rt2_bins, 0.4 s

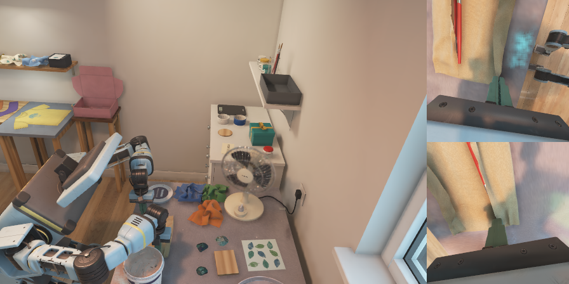R 581 -103 22, 0 -4 -100, 100 0 0, 0. L 471 105 32, 7 -14 -99, -100 0 -7, 2. Base. Camera 786 -988 1129, 0 86 -52, 100 3 6

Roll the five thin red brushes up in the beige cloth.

0 115 132 139 132 129 128 255 128 128 128 128 128 128 247 128 128 128
